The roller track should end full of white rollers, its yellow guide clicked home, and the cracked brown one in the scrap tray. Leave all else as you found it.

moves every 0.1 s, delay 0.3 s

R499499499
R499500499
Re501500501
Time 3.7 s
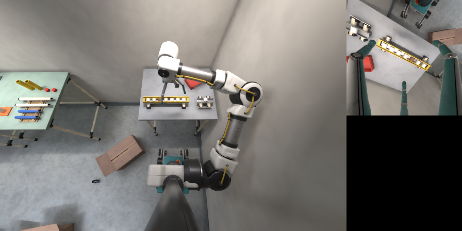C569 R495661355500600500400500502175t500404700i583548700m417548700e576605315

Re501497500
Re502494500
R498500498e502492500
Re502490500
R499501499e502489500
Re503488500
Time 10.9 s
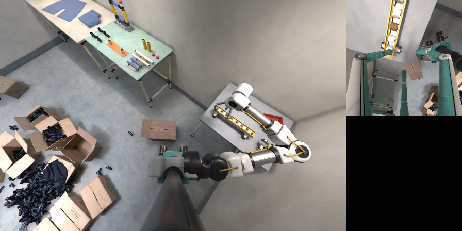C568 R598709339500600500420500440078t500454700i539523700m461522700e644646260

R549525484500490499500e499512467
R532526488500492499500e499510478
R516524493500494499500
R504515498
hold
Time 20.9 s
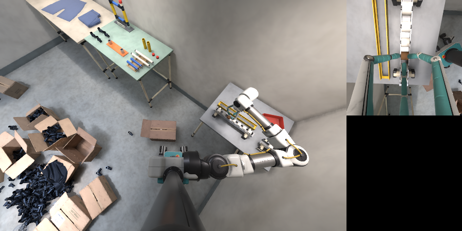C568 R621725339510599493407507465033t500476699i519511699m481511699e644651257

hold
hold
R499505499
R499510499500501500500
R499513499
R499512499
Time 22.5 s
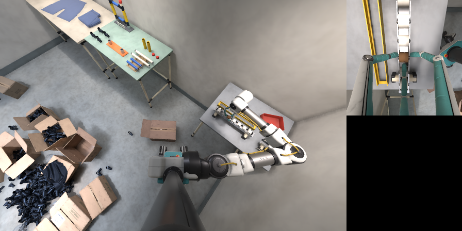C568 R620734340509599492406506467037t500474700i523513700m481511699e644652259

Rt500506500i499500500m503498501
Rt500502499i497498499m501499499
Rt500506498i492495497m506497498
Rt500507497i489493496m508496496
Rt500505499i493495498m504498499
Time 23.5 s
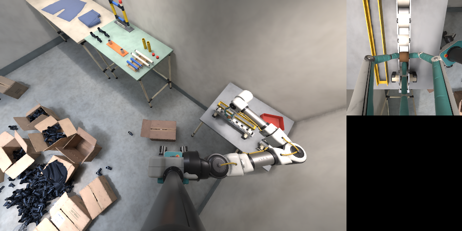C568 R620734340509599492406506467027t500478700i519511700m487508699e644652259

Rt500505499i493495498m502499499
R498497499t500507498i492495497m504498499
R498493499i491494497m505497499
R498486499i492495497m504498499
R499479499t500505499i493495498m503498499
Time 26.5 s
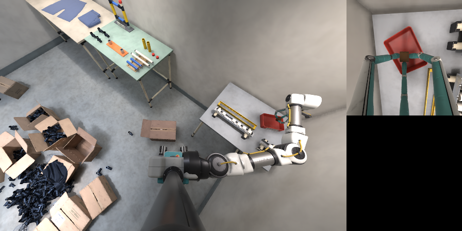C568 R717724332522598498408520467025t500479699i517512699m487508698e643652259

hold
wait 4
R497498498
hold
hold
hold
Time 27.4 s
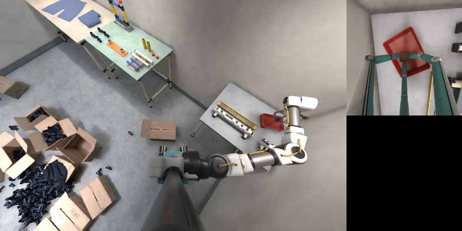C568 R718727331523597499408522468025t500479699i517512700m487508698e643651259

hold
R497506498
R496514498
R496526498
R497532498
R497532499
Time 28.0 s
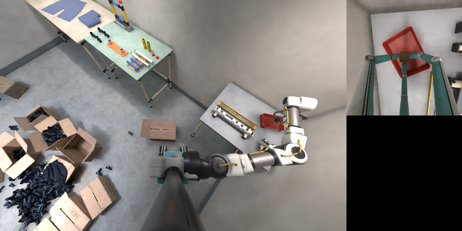C568 R718729331523597499408522468025t500479699i517512700m487508698e643651258

R498526499
R498518499
R498512498
hold
hold
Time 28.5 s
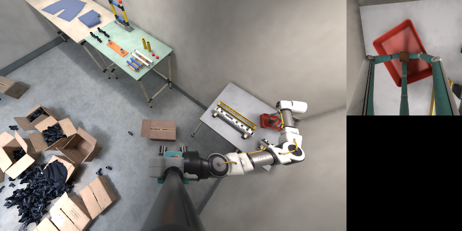C568 R718742331523597499408522468025t500479699i517512700m487508698e643653259

hold
Rt500506498i493495498m505498498
Rm506497498
Rt500505499i494496498m504498499
Rt500501500i498499500m501499500
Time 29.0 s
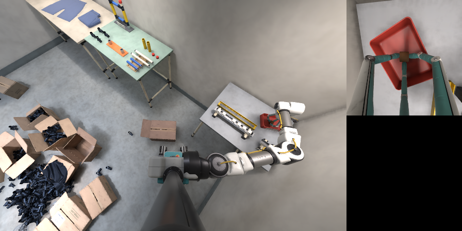C568 R718744331523597499408522468025t500479699i517511699m487508698e643654260

Rt500499500i501500500m499500500
Rt500499500i501501500m499501500
Rt500498500i502501500m498502500
R498499499t500498500i502501500m498502500
Rt500496500i504502500m496502500
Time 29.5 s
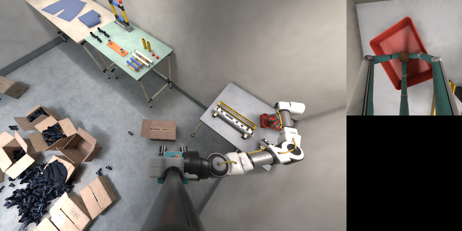C568 R718744331523597499408522468027t500477699i518512700m487507698e643654260

hold
Rt500499500m495503501
Rt500501500i501499500m496503501
Rm496502501
hold
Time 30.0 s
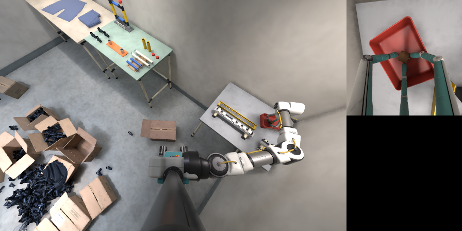C568 R718744331523597499408522468037t500473699i522514700m482510698e643654260

hold
R498489498
R498478498
R498461499500500501500
R498450497
R493447488499500502500m499501500
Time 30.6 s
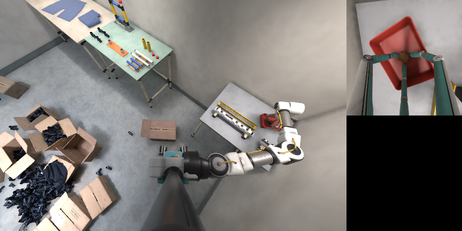C568 R718744331523597499408522468039t500474699i523513700m478513699e643654260

R488452475498500503500
R482465459498500504500
R477478449498500504500
R474489444498500504500
R473495442498500504500e497501445
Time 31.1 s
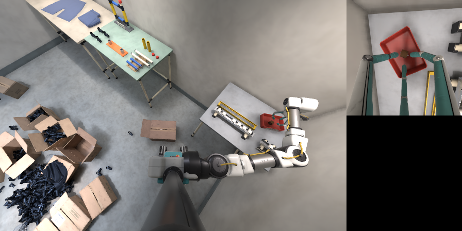C569 R716725328521598499408520468040t500474699i523513700m477513699e644651254

R473497442498500504500e494504448
R473499442498500504500e491503450
R473500442498500504500e489501452
R473501442498500504500e486500452
R475505446498500504500e485501456
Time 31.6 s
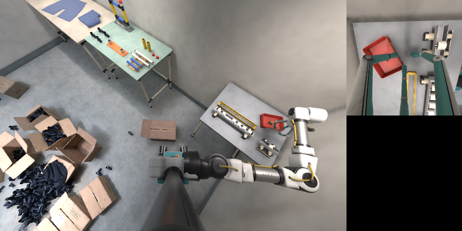C568 R706720305517599496407515467040t500474699i523513700m477513699e643650229

R478510452498500504500e486501464
R484516467
R491518482499501503500
R497512494
R499506499
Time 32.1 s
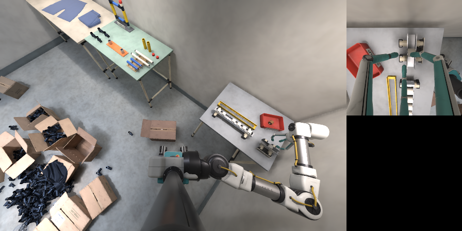C568 R695722282512599494406509467040t500474699i523513700m477513699e637651207

hold
hold
hold
hold
hold
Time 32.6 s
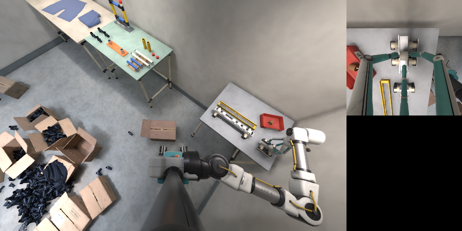C568 R693727277509599493406506467040t500474699i523513700m477513699e635651204

R499498501
R499499502
hold
R499499501
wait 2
R499504499
R500509498
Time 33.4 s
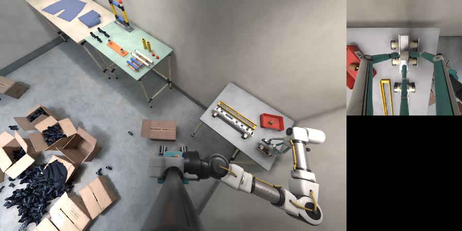C568 R693727277509599493406506467040t500474699i523513700m477513699e635651204

R500513498
R500512499
R499510500
R498508500
R497506501
R495502502
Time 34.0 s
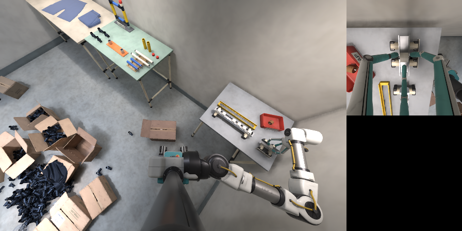C568 R693731277509599492406506467040t500474699i523513700m477513699e635651205

hold
hold
hold
R499499500t500503500i497498500m502499500
Rt500508500i496497500m507496500
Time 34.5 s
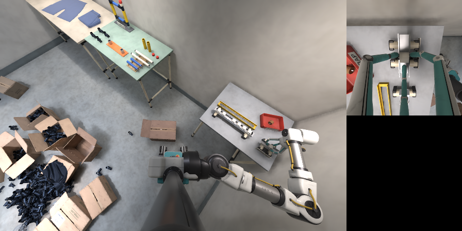C568 R692734277509599492406506467040t500474699i523513700m477513699e636651205

Rt500505500i496497500m509495500
Rt500505500i499500500m504497500
Rt500502499i497498499
Rt500506498i492495497m505497498
Rt500507498i490493497m507496497
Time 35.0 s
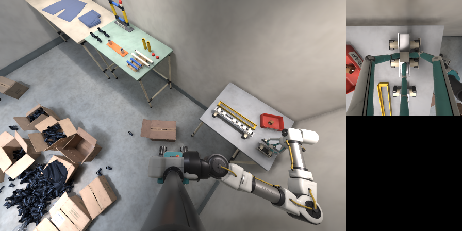C568 R693734277509599493406506467029t500479700i520512700m484509699e636651205

Rt500508498
hold
hold
R498495500
R498489500e502503504
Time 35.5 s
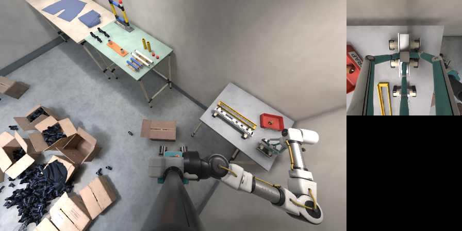C568 R693734278509599493406506467027t500479699i520512699m487507698e636651205

R498481500t500507498i492495497m503498499e501503502
R497475500t500504499i494495498m503499499
R491468506500500499500
R483463514i495495498
R469468526501500499500
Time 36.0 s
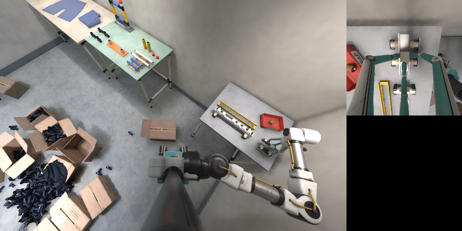C568 R692730278509599493406506467025t500480699i518512699m486507698e635651205

R458478535502500499500e505502511
R451489540502500498500e506503514
R449495542502500498500e508504519
R448498542
R448499543502500499500
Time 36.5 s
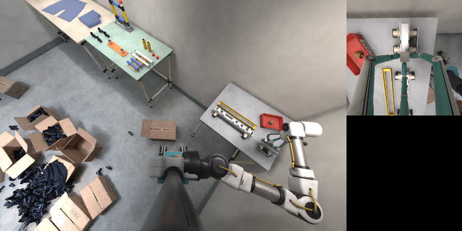C568 R682718287511599494406509467026t500480699i519512699m487508698e636650206

R448499543502500499500
R448499543503500499500
R448499542502500499500e510502535
R449499542502500499500
R449499542502500499500
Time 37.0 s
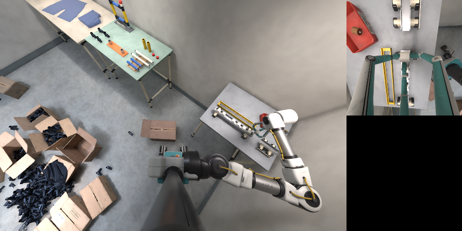C568 R660718306514599497406512468026t500480699i519512699m487508698e640651215

R449498542503499499500
R448499542503500498500
R448501541
R451506540502500499500
R456511535502499499500
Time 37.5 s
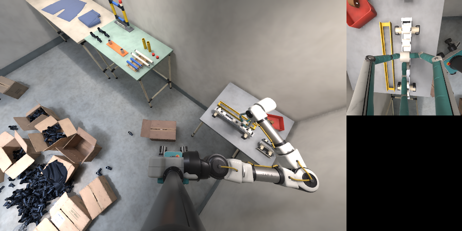C568 R638717324516599500407516468026t500480699i519512699m487508698e644650232

R469516524
R482518512
R493513503
R498506499
R499501499
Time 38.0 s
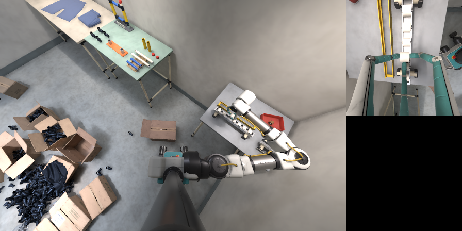C569 R621722339519598502407518468026t500480699i519512699m487508698e645651253

hold
hold
hold
hold
R499498498
hold
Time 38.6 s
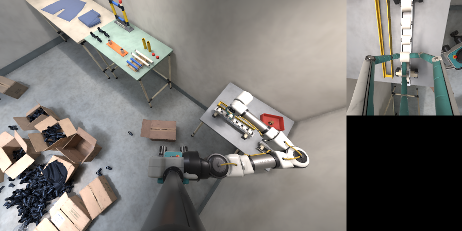C568 R620725340518598503407518468026t500480699i519512699m487508698e645651255

R499498498
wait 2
R500501499i495496499m503498499e500495499
R500504499499500501500
R500506499
R498506498
R498505498
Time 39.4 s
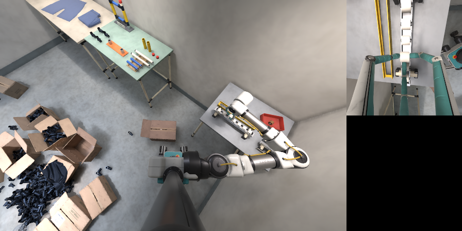C568 R620725340518598503407518468026t500480699i519512699m487508698e645651254

R497504497
R497504496
R497504497
R499505500497500502500
R501506502494500505500
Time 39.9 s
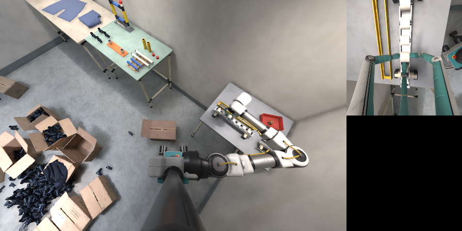C568 R620729340517598502407517468026t500480699i519512700m487508698e644652255

R503507504492500506500
R503507503493500506500
R501506502495500505500
R500504500
R499502500
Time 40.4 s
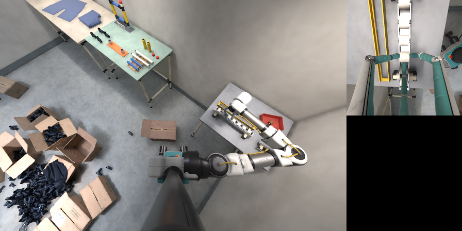C568 R620732340513599496406511467026t500480699i519512700m486507698e644652257

hold
Ri494496498m505498498
hold
hold
R501500497t500502499i497498499m502499499
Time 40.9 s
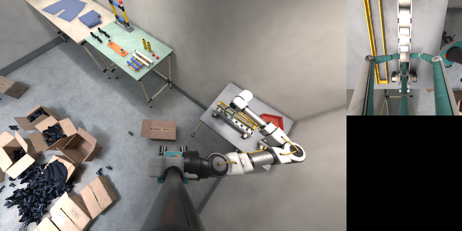C568 R620735340509599492406505467026t500480699i519512700m486508698e644652260

R502499496500500500500t500499500i500500501m499500500
R502499496i501500500m499500500
Rt500498500i502500500m499500500
Rt500498500i502501500m499501500
Rt500497500i503501500m499501500
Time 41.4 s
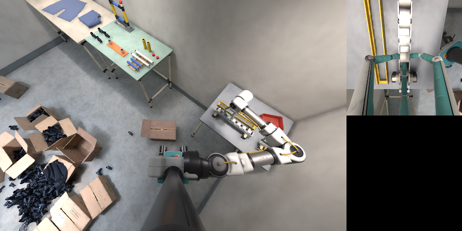C568 R621735340509599492406505466027t500480699i519513699m486508698e644652259

Rt500497500m498501500
hold
R499499499
hold
R499495499m501500500
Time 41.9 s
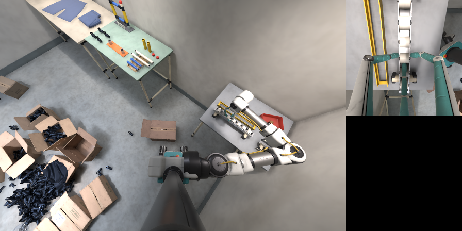C568 R621735340509599491406505467035t500476699i522514700m482510698e644652259

R499490499t500499500i501501500m498501500
R499482499500499500500t500493501i506503500m491505501
R500476499500498500500t500487501i511505500m486508501
R510470503501493501500t500483500i514507500m484510501
R522468506502486503500t500488500m488507501
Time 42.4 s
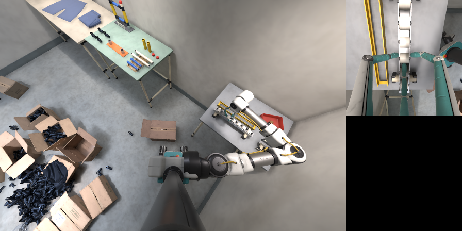C568 R621734339509599491406505467037t500475699i523515700m481511698e644652259

R536474511502481504500i506503500m493504500
R545485513502479504500t500498500
R547501515503479504500
R545514514503479504500
R533528510503479504500
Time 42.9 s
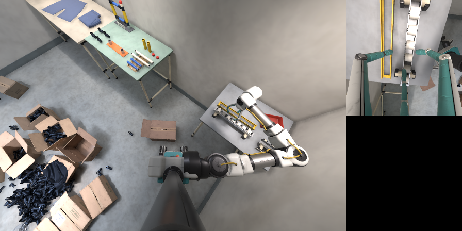C568 R628723342507600494411503454076t500455700i538522700m462522700e644651256

R520538505503480503500
R507539501503486502500
R501532499
R499518499
R499508499
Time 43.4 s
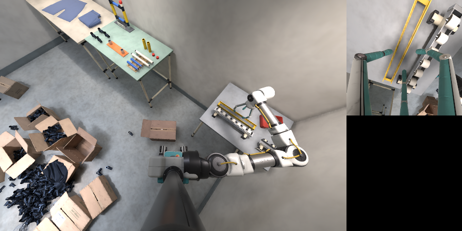C568 R644730348501600499430499429078t500455700i539523700m461523700e644651256

R499501499500500499500
hold
hold
R497507499
R496515499500499500500
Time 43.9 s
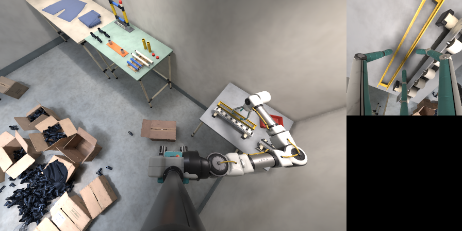C568 R645739348500600500434500425078t500455700i539523700m461523700e644652256

R496521499
R498521500
R499518500
R499514499
R499507499
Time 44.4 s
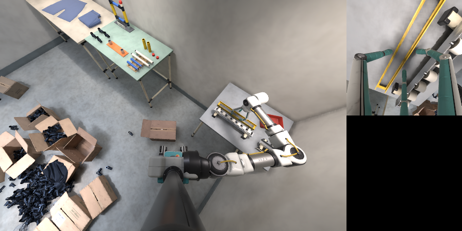C568 R644744348500600500435500424078t500455700i539523700m461523700e644653257

hold
hold
Rt500503500i497499500m502499500
Rt500508500i493496500m507496500
Rt500512500i490494500m510494500
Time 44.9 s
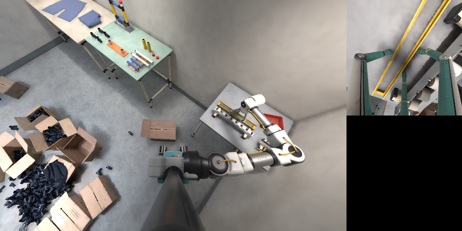C568 R644749348500600500435500424078t500455700i539523700m461523700e644654258

Rt500504499i495497499m505497499
Rt500507498i491494498m509494498
Rt500513497i485490496m515490496
Rt500514497
Rt500518497i486487497m511490498
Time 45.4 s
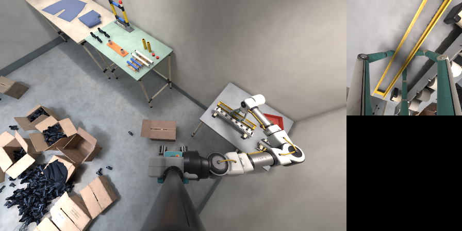C568 R644749348500600500435500424064t500461699i532520700m468520699e644654258

Ri490487497m507490498
Rt500516497i491486497m507489498
Ri492485497m506488498
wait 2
R499493499
R499487499i493485497m505488498
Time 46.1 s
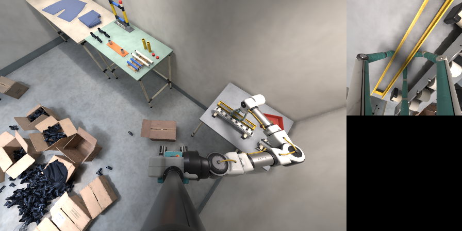C568 R644749348500600500435500424055t500462699i527518699m475517698e644654258

R499476499
R499466499i494485497m504488498
R499453499
R497446498i494485497m502488498
R490446490
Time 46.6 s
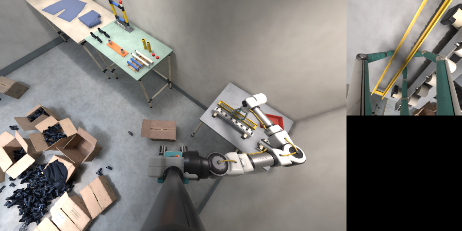C568 R644745348500600500435500424055t500461699i527517699m475517698e644654257

R482454479
R472469467
R466485460500501500500
R465500459
R469511464
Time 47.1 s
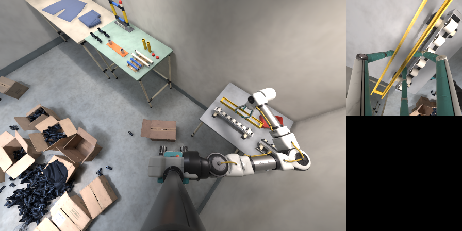C569 R641724344501600501435501424055t500460699i527517699m474516698e644651252

R479517475
R489517488
R496512496
Re501506500
hold
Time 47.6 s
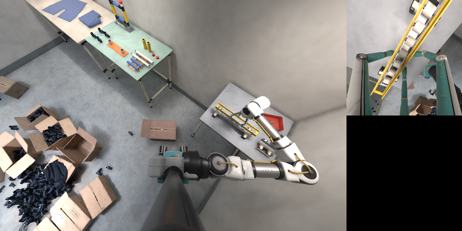C568 R629726330501600501434501424055t500460699i527517699m474516698e645648239

hold
hold
hold
R499502498500499500500
R499505498
